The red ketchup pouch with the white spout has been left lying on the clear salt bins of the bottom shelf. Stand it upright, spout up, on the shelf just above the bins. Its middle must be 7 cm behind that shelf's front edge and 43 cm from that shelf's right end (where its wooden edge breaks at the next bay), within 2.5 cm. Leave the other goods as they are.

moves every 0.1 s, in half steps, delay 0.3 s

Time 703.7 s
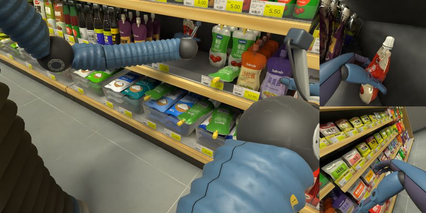C535 R575551336532526591594500467116t515473639i523611642m506611642r489611637e452567211 L538596527557528577580504440041t516494645i523439642m506439642r490431638e416570426

hold
hold
hold
hold
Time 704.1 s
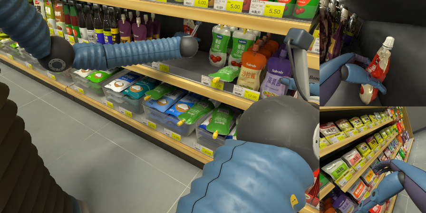C535 R575551336532526591594500467116t515473639i523611642m506611642r489611637e452567211 L539595527557530577580503440040t515494645i523439642m506439642r490431638e416570426

hold
Li499506498
Lt500492501i499502499m500500499r499501499
Lt500495500i500494500m500493500r499497499
Lt500497499i500488500m500489500r500495499
Li500490499m500491499r500496499
Lt499495500i500494499m500495499
Lt499495500m500498499r500501499
Lt499497501i500502500m500502500r500504499
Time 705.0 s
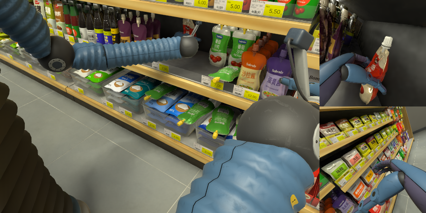C535 R575551336532526591594500467116t515473639i523611642m506611642r489611637e452567210 L539595527557530577580503440053t516495644i523428643m506428643r489425638e416570426

Lt499494501i499506499m500504499r500508500
Lt499490502i499508499m500506499
hold
Lt500490501i500506499
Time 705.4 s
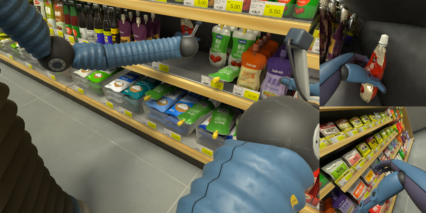C535 R575551336532526591594500467116t515473639i523611642m506611642r489611637e452567210 L539595527557530577580503440054t516494644i523425642m506424642r489424638e416570426

Lr500505499
Lm500503499r500504499
Lt500494501r501503499
Lt499496500i500503500m500502500
Lt499497500
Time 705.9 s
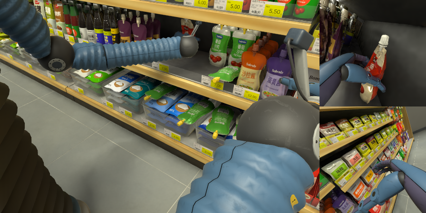C535 R575551336532526591594500467116t515473639i523611642m506611642r489611637e452567211 L539595527557530577580503440049t515491644i523428642m506428642r490427638e416570426

Lr500503499
Lt500497501i500501500m500500499r500501499
Lt499500500i500497500m500497500r500498499
Lt500502499i500495500m500496500r500496499
Lm500497500r500497499
Lt499500500i500498500m500498500
hold
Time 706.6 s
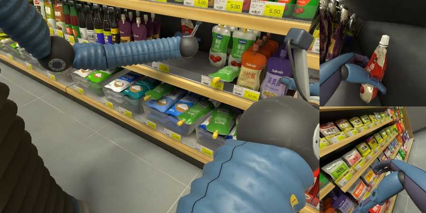C535 R575551336532526591594500467116t515473639i523611642m506611642r489611637e452567211 L539595527557530577580503440057t515495644i523424642m506424642r489422638e416570426

Lt498499500
hold
Lt499494501i500503499m500502499r500505500
Lt500490502i499506499m500504499r500507500
Lt500489502i499506499
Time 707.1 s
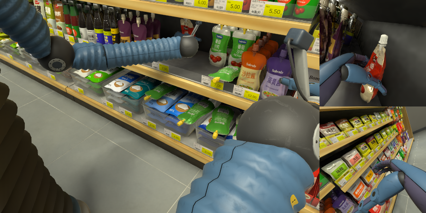C535 R575551336532526591594500467116t515473639i523611642m506611642r489611637e452567211 L539595527557530577580503440061t515497643i523422642m506421643r489420638e416570426

Lt500490501i500505499m500504499r500505500
Lt499494501i500504500r500505499
Lt499497500i500503500m500502500r500505499
Lt499498500r500506499
Lt500498500i500502500
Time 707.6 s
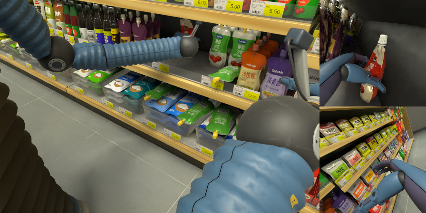C535 R575551336532526591594500467116t515473639i523611642m506611642r489611637e452567211 L539595527557530577580503440051t516491644i523425641m506424642r489424638e416570426

Lr500504500
Lt500499500i500501500m500499500r500501500
Lt500502500i500497500m500497500r500496500
Lt499504499i500494500m500495500r500493499
Lr501494499
Li500496500m501497500r501496499
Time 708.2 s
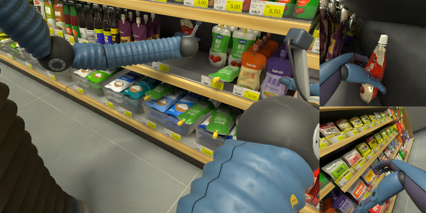C535 R575551336532526591594500467116t515473639i523611642m506611642r489611637e452567211 L539595527557530577580503440056t515495644i523425642m506424642r489425638e416570426

Lt499500500i500499500
hold
Li500501500m500501499r500501500
Lm500500499
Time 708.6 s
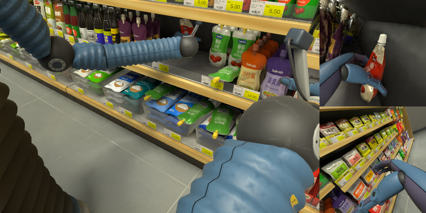C535 R575551336532526591594500467116t515473639i523611642m506611642r489611637e452567211 L539595527557530577580503440066t515499643i523418642m506418642r490417637e416570426

Lt500494501i500503499m500502499r500505500
Lt500490502i500505499m500503500r500507500
Lt500489503i500505500m500504500
Lt500492501i500504500m500504500r500505500
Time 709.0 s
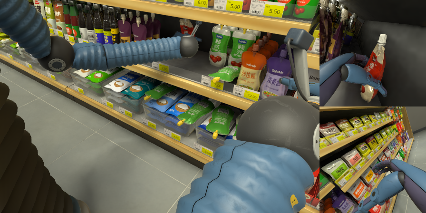C535 R575551336532526591594500467116t515473639i523611642m506611642r489611637e452567211 L539595527557530577580503440064t515498643i523420642m506418642r490418638e416570426

Lt500496500r500505500
Lt500499500i500502500
Lt500498500r500505500
Lt500498500
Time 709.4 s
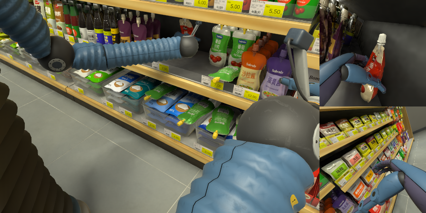C535 R575551336532526591594500467116t515473639i523611642m506611642r489611637e452567211 L539595527557530577580503440057t515494644i523422642m506421642r490423638e416570426

Lt500498500
L503496499502500501500i500501500
Lt500498500
hold
L502496501
Lt500498500
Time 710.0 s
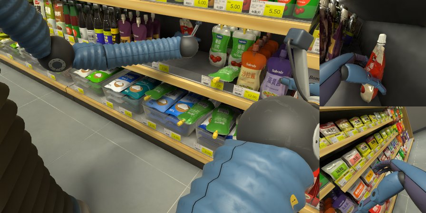C535 R575551336532526591594500467116t515473639i523611642m506611642r489611637e452567211 L539595527556530577580504440059t515496643i523423642m506422642r490424638e417570426

L503494499
Li500501500
hold
L500496500
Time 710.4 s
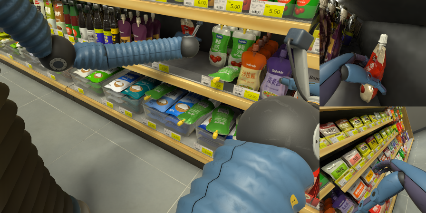C535 R575551336532526591594500467116t515473639i523611642m506611642r489611637e452567211 L540595527556530577580504440059t515496643i523422642m506422642r490424638e417570426

Lt500499500
Li500501500
hold
hold
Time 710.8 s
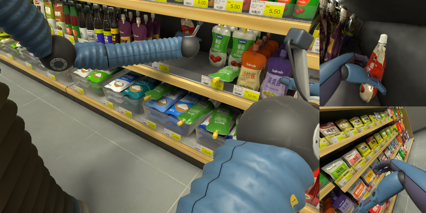C535 R575551336532526591594500467116t515473639i523611642m506611642r489611637e452567211 L540595527556530577580504440059t515496643i523422642m506422642r490424638e418570426

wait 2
Li500500499m500500501r500502499
L500494500t500501500i500498500m500498500r500498499
L502494501501500498500t500503500i500496500m500497500r500494499
Lr500494500
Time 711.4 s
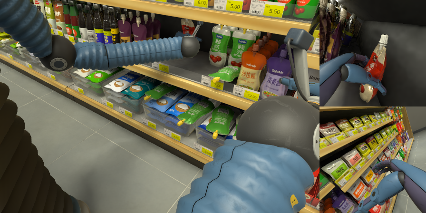C535 R575551336532526591594500467116t515473639i523611642m506611642r489611637e452567211 L540595527556530577580504440060t515496643i523422642m506421642r490424638e418570426

L503496499t500501500i500497500m500498500r500496500
Li500499500r500498500
L502494501
Lt500499500
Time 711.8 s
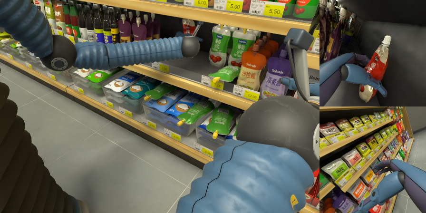C535 R575551336532526591594500467116t515473639i523611642m506611642r489611637e452567211 L540595528557529577580504440068t515501643i523418642m506417642r490416638e418569426

L500494500t500497501i500502500m500501500r500503500
Lt500493501i500504499m500503499r500507500
Lt500490502i499506499m500504499
Lr500506500
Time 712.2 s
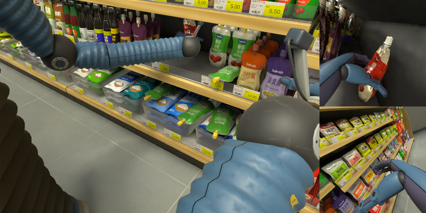C535 R575551336532526591594500467116t515473639i523611642m506611642r489611637e452567211 L541595528557529577580504440068t515500643i523418642m506417642r490416638e419569426

Lt500495501m500503500r500505500
Lt500498500r500505500
Lt500499500i500502500
Lt500499500r500504500
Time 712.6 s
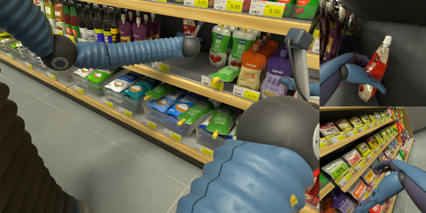C535 R575551336532526591594500467116t515473639i523611642m506611642r489611637e452567211 L541595528556529577580504440059t515495644i522421641m506420642r490421638e419569426

Li500501500
Lt501499500
hold
L499494497
Lt500499500
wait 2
Li500500501
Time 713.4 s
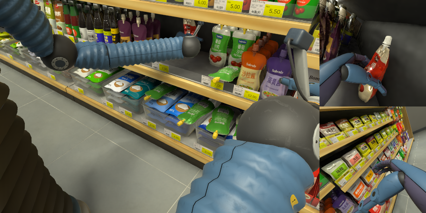C535 R575551336532526591594500467116t515473639i523611642m506611642r489611637e452567210 L541595528556529577580504440062t515498643i523422642m506421642r490423638e419569426

hold
L500494500
L502494501499502497500
L502494501
L502494501
L502494501
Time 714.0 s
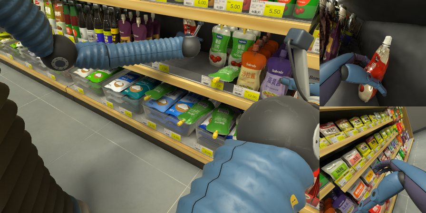C535 R575551336532526591594500467116t515473639i523611642m506611642r489611637e452567210 L541595528557529577580504440063t515498643i523421643m506421642r490423638e419569426

L502494501
hold
hold
hold
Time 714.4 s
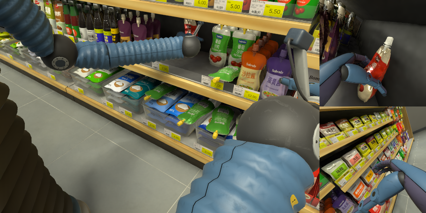C535 R575551336532526591594500467116t515473639i523611642m506611642r489611637e452567210 L542595528557529577579503439063t515498643i523421643m506421642r489423638e419569426

hold
hold
hold
hold
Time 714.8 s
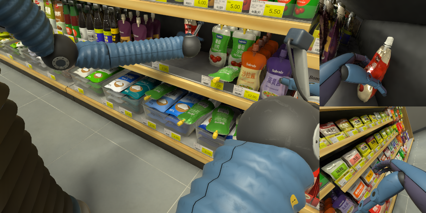C535 R575551336532526591594500467116t515473639i523611642m506611642r489611637e452567210 L542595528557529577579503439063t515498643i523421643m506421642r489423638e419569426

hold
L498494499
L496494498
hold
L497494497500498500500
L497494497
L497494497
L496494498r500503499
